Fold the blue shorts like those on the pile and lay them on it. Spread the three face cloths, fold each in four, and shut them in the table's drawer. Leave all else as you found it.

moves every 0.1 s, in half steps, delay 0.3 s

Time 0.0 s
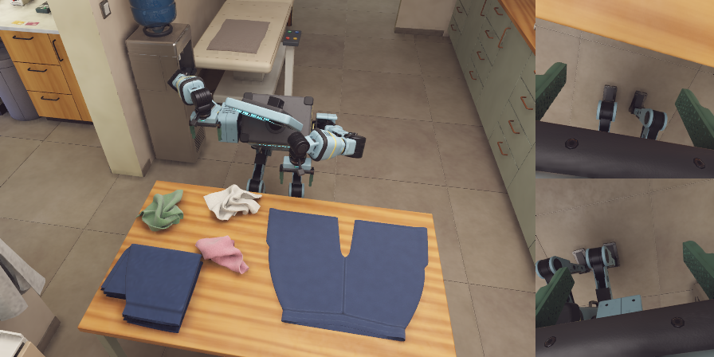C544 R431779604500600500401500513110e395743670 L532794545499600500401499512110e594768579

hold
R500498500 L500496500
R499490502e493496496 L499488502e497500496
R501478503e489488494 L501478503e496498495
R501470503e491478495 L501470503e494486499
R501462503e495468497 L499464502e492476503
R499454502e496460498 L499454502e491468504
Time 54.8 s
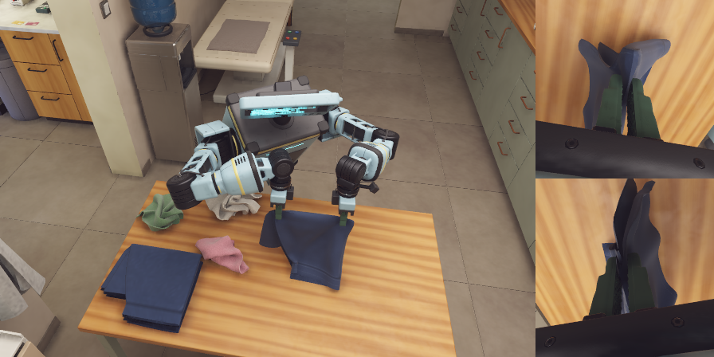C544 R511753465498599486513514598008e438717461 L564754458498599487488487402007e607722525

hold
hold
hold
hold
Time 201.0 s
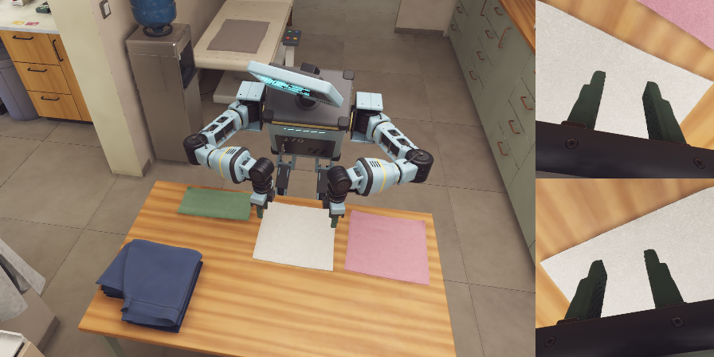C544 R497783493500600500536500593039e434740538 L562783483500600501505501400039e635733508

R495512439498510499500 L495512436500492500500
R495512439500510500500 L493510436498492499500
R495510436499508502500 L493510436500492500500
R495510439499508502500 L494510438500492500500
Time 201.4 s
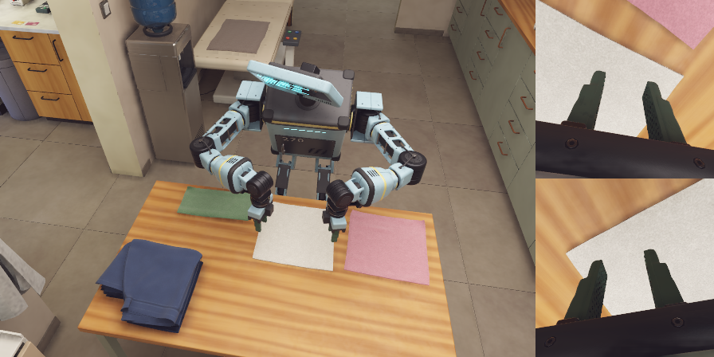C544 R496786479501600500542499591039e441740534 L561786468500600501510501400039e629734506

R496508451498508499500 L496508451
R498506465498506499500 L498506465497496501500
R498502481 L498502481
hold
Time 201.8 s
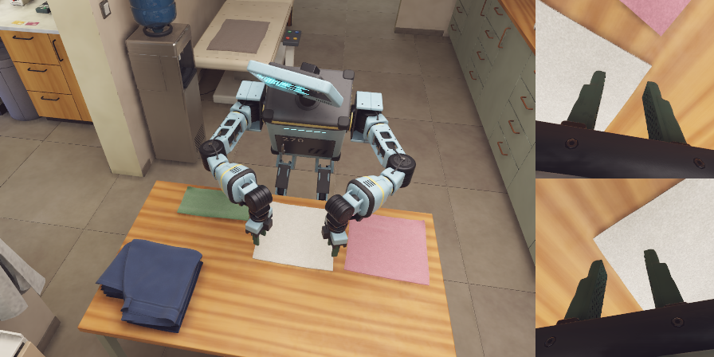C544 R495788467500600501548499588039e451740530 L560788456500600501515501401039e619735504

L500500500500500500500
hold
hold
R498508499 L499506497
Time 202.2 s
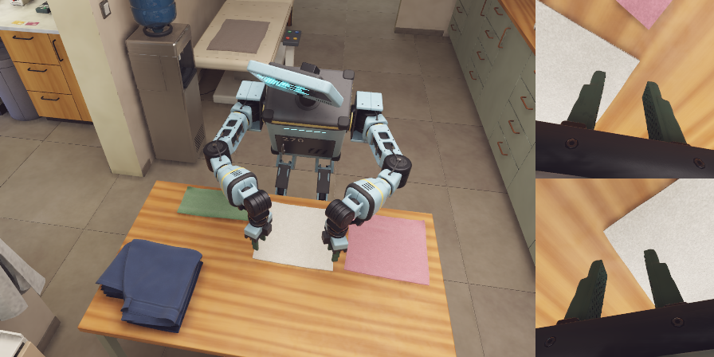C544 R494789463500600500550500587039e455740528 L559788451500600500517500401039e615736503

R495516497503500499500 L497514496502500501500
R489524494505500498500 L497524494506500501500
R488528494506500497500 L497528494506500501500
R489532494506498497500 L496532495506500501500
R493532496506498497500 L497532496506500501500
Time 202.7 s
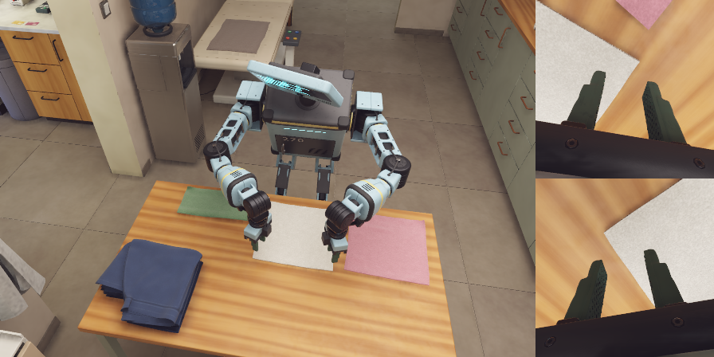C544 R494790462500600500550500587039e455741528 L559789451500600500517500401039e615736503

R495532497505500496500 L499532497506498501500
R498534499504500497500 L500534500506498501500
R500534500503500499500 L500534500
R500532500e500522500 L500532500
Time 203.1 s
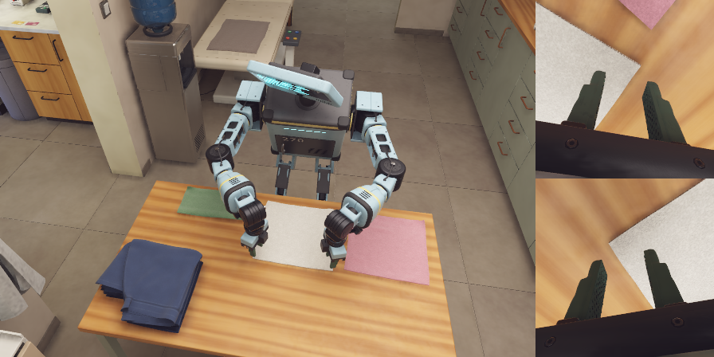C544 R492796461503600505549494587039e457744528 L558796449499600505517505402039e611740503

R499526502 L500526500
R497520501 L501518498
L499506497
R500506500
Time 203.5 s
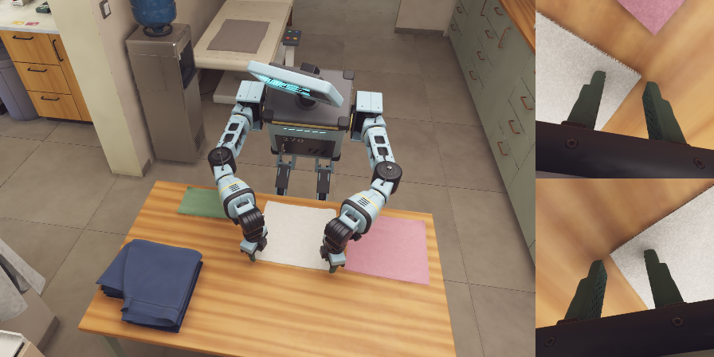C544 R491804461504600508549491587039e458748528 L558804449498600509518509402039e609744503

L500502500
hold
hold
hold
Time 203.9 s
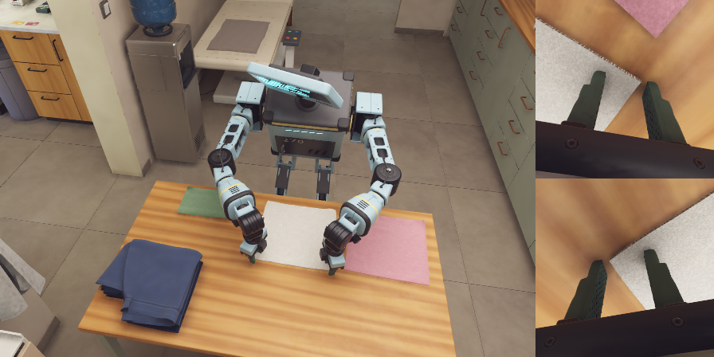C544 R491806461504600508549491587038e458749528 L558807449498600509518509402039e609746503

R502506501500500500496 L499502502500500500496
R503506504500500500492 L498504504500500500492
R503504506
R502504505501500498496 L501502503500500500496
R503504504 L500502504
R503504504500500500496 L500504504500500500495
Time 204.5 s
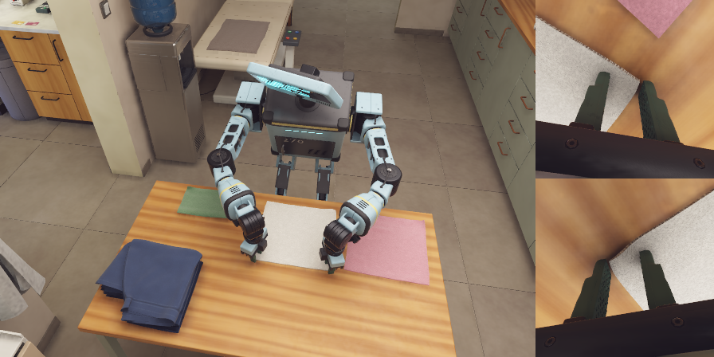C544 R491806461504600507549492587030e458750528 L558807450498600508518509402031e609746503

R503504504 L500504504
R503504504502500501495 L500504504500500500496
R502504505 L498504504
R503506504500500500496 L498504504500500500496
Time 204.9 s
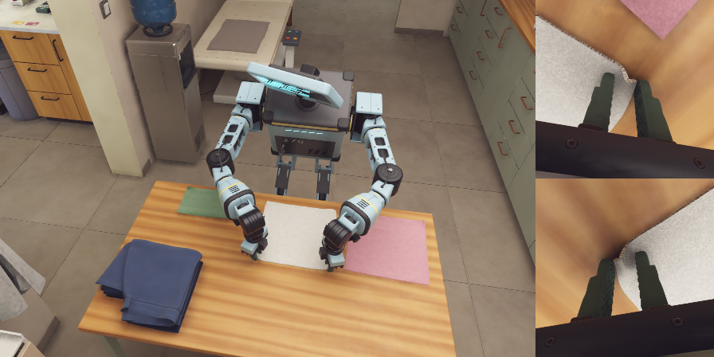C544 R492806462505600507549491587022e457750528 L558807451498600508518509402022e610746503

R503506504
R502506505500500500493 L500504504500500500493
R503506506500500500493 L499504506500500500493
R502506505 L499506506
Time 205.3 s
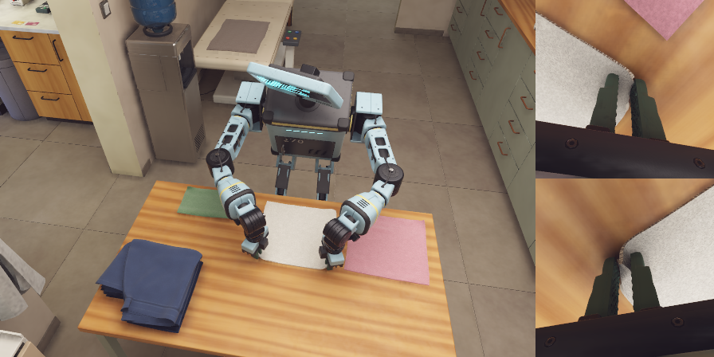C544 R492806463504600508549491587013e456750528 L558807452498600508518509402014e611746503

L500508504
hold
hold
R500494504500498500500 L503496504501502498500
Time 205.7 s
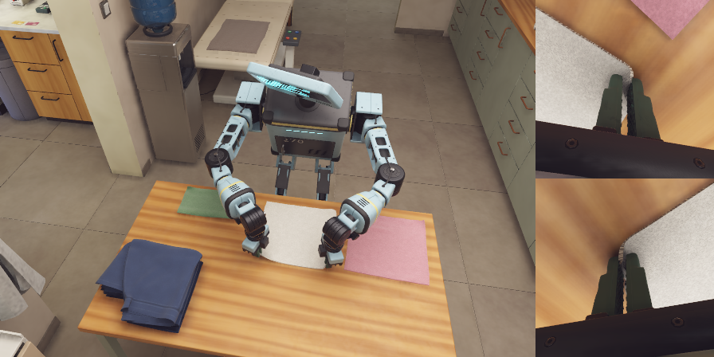C544 R493806464505600507549491587005e455750529 L557806453498600508518508402007e612746503

R503482508499496502500 L504484509499504497500
R504466513496494503500 L504466513496506498500
R504454518495492504500 L504454518495508497500
R502452521495492504500 L502450521494508499495
R503454524496492503500 L503452524496508500500
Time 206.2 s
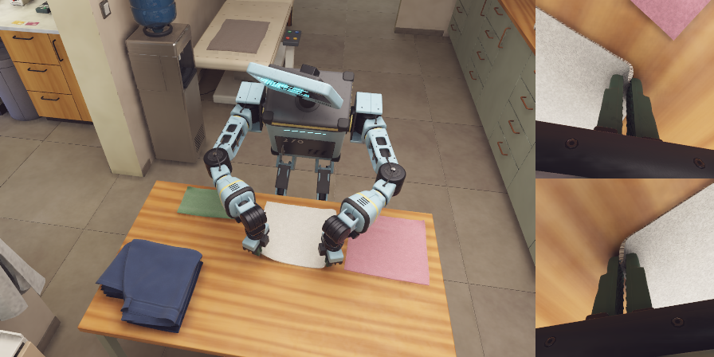C544 R493804465504600507548492587005e454749529 L557805454499600508516508402006e613745503

R504456527496492503500 L504456527496508498500
R507458531495490502500 L505458530496508500500
R505460534495490502500 L507462535496510500500
R506462537496492500500 L508464538496510500500
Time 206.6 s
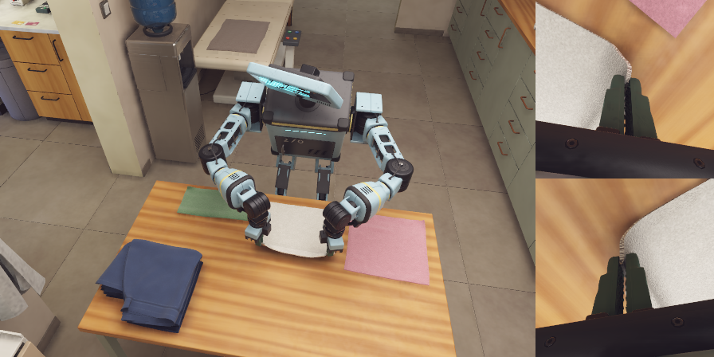C544 R494794470501600504543496590005e449745530 L558794458500600504510504401004e619740504

R507466539496492500500 L507468539496508500500
R506472541495490502500 L507472542495508502500
R507476544496490503500 L507476547493510501500
R507480547496492503500 L509478548494510499500
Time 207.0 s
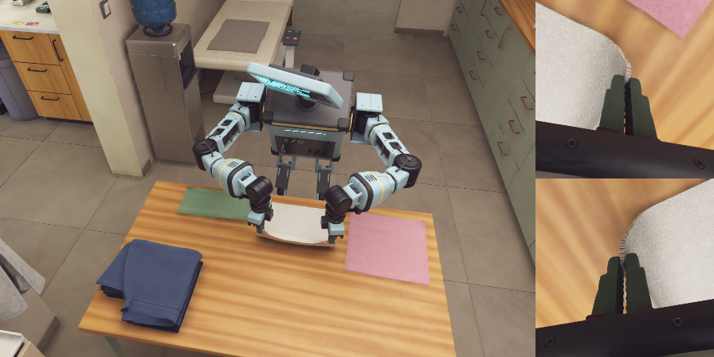C544 R496785477500600499536501593005e443741533 L560786466500600500504500400003e625736505

R508484549495492502500 L508482549496510500500
R508488549495490502500 L508488549496510500500e524486510
R507494551495490502500 L508496549496510500500
R507500551495490502500 L508502549496510500500
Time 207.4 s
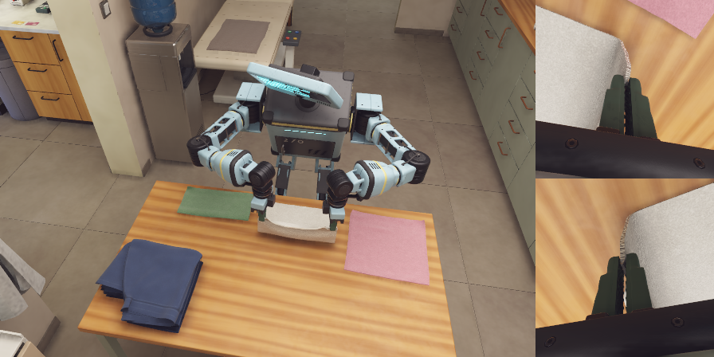C544 R497780487499600495530505595005e438739536 L561780476499600495497495400003e632733507

R508508549496490503500 L507508551494510499500
R509510548496490503500 L508510549494510499500
R508514549495492502500 L508514549494510499500
R507518547495492502500 L507518547494510499500
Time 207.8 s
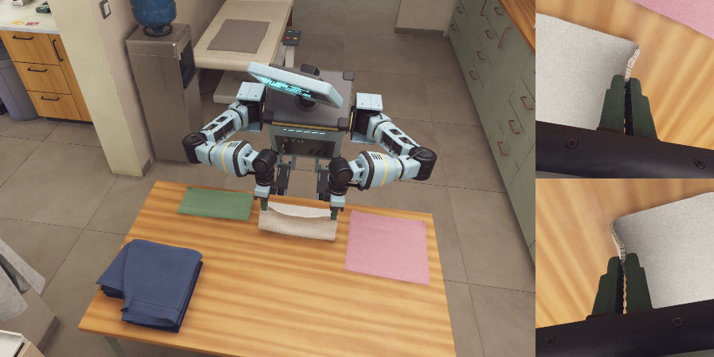C544 R499778498498600490523510597005e433738539 L563778487498600491490491401003e638732510

R507524544495490502500 L508524545496510500500
R506530541496490503500 L508530540496508500500
R507536539495490504500 L507536539494508499500
R507538535494490503500 L506540537494510499500
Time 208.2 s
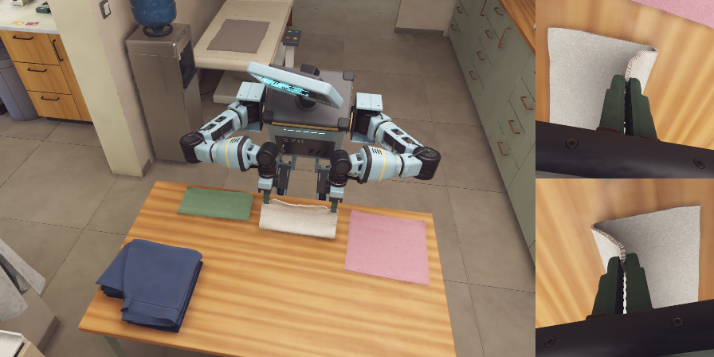C544 R501781507498599486517514598005e431740541 L564781497498599486483486402003e642733511

R506540532495492502500 L504540531494510499500e508512502
R505542530496492503500e499516502 L506542528494510499500
R503544524495490504500 L505544525495510497500
R502546521494490503500 L504546522495508497500
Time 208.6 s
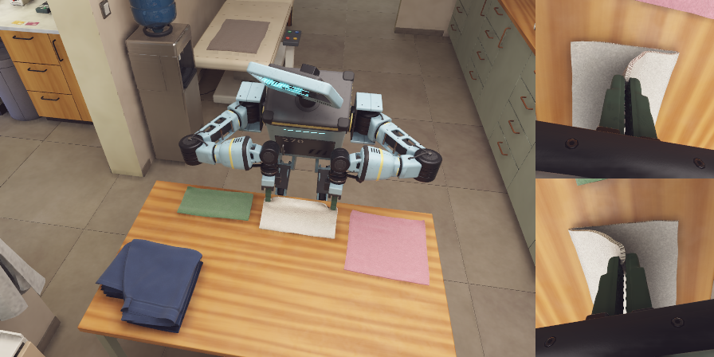C544 R503789517497598482508519598005e429744542 L566789507497598482476482405003e645737512

R502540517496494503500 L503540515494508499500
R502528510497496501500 L502530510496506500500
R502514505 L502516505
hold
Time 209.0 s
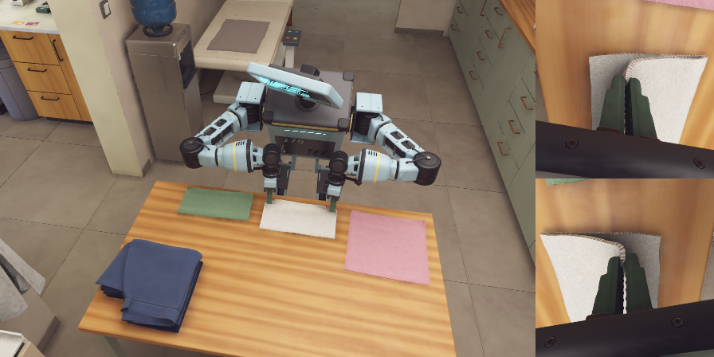C544 R503797522496597478502522598005e429749543 L567797512496598478470478407003e645741512

hold
hold
R500500500502500501503 L500500500500500500510
R500500500502500501513 L500500500500500500514
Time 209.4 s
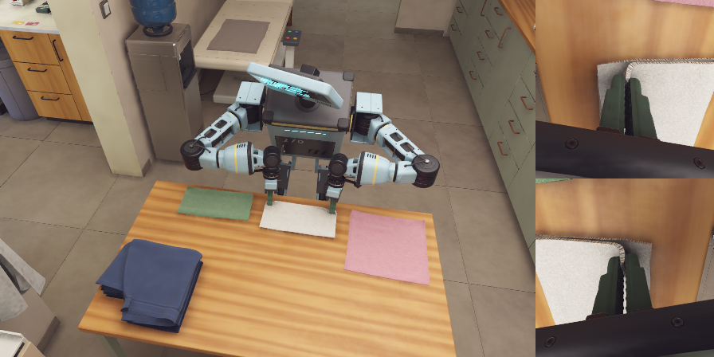C544 R504802525496597476499524597005e429751543 L567802514496597476467476409003e645744512

L501498503501502498500
R501498503500500500511 L501498503503502499512
R502496505 L500496504
R501492507503500499506 L501492507503498499506
R501476512510500498500 L501476512510500498500
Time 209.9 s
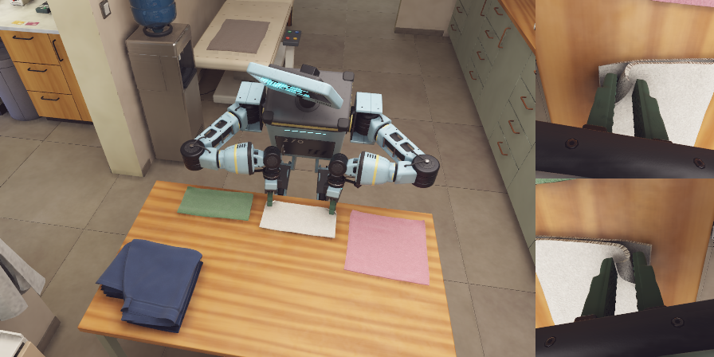C544 R504802525496597477499523597018e429751543 L568802514496597477467477409017e645744512

R502460517517500498505 L503460515517500498504
R503448515520502497500 L503450515520496497500
R502444510518506496500 L502444510517492498500e500462500
R500446496513514496500 L501446498514484498500
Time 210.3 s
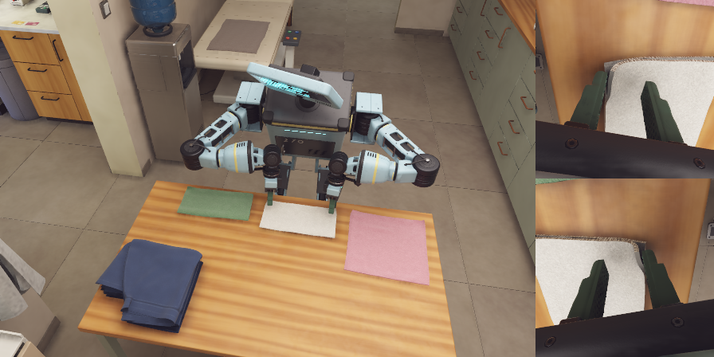C544 R504801526496598479499521598035e429750543 L568801516496598479467479408036e645742512

R498454483511522497500 L500452482512476499500
R494458468510526498500 L500458466509472500500
R493462458508524497500 L498462456506472501500
R493470458505520498500 L497472458506476501500
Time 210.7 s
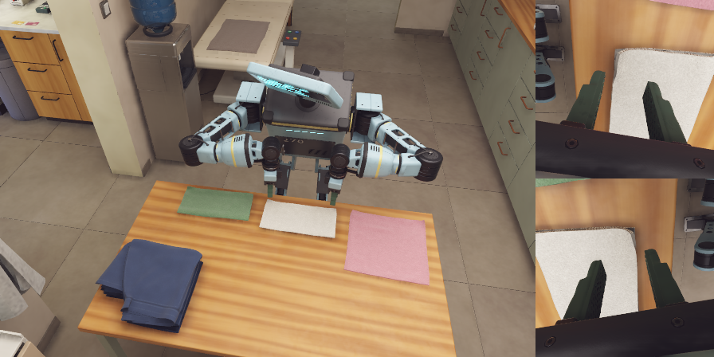C544 R504788528499600493505507600040e429744542 L568788518499600493473493404040e645735513

R492480467503514499500e504484497 L500482466504484500500
R496492482503508499500 L501490480503492499500
R498498495
hold
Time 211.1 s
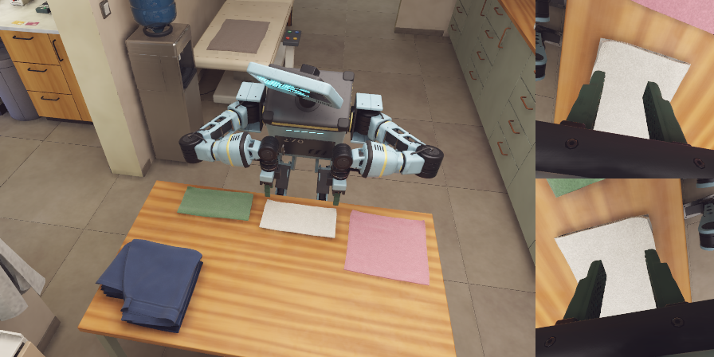C544 R503780520500600499523501597040e430740541 L568780509499600499493499400040e644732513

hold
hold
B500503500
B500507500
